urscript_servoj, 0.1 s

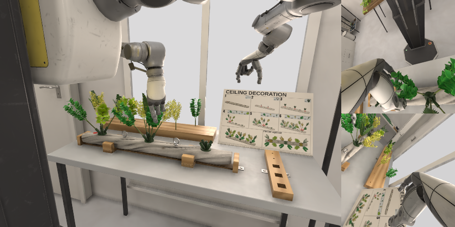R joints 69 69 -70 79 118 -50 -66, 743 -391 285, 25 -7 -97, 28 96 1, 51, tips 11 5 134, 16 96 135, 7 47 80, -11 43 71. L joints 75 22 -88 124 71 -73 -37, 404 -74 178, 45 14 -88, 77 43 47, 36, tips 13 -15 134, 17 -85 135, 7 -49 68, -11 -47 60. Torso joints 891. Base. Camera -272 -426 397, 88 38 -27, 39 -92 0
servoj([1.2056, 1.2058, -1.2287, 1.3704, 2.0607, -0.8787, -1.1501]) # right
rq_move(131) # right
set_thumb([0.011, 0.005, 0.134]) # right
set_index([0.016, 0.096, 0.135]) # right
set_middle([0.007, 0.047, 0.080]) # right
set_ring([-0.011, 0.043, 0.071]) # right
servoj([1.3104, 0.3916, -1.5330, 2.1631, 1.2415, -1.2763, -0.6452]) # left
rq_move(167) # left
set_thumb([0.013, -0.015, 0.134]) # left
set_index([0.017, -0.085, 0.135]) # left
set_middle([0.007, -0.049, 0.068]) # left
set_ring([-0.011, -0.047, 0.060]) # left
set_torso([0.891])
set_base([0.000, 0.000, 0.0000])

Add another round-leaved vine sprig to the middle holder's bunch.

servoj([1.2059, 1.2047, -1.2287, 1.3686, 2.0607, -0.8794, -1.1504]) # right
set_thumb([0.012, 0.005, 0.134]) # right
set_ring([-0.011, 0.043, 0.070]) # right
servoj([1.3099, 0.3924, -1.5344, 2.1615, 1.2407, -1.2764, -0.6469]) # left
rq_move(204) # left
set_thumb([0.010, -0.021, 0.134]) # left
set_index([0.017, -0.079, 0.135]) # left
set_base([0.000, 0.000, -0.0002])
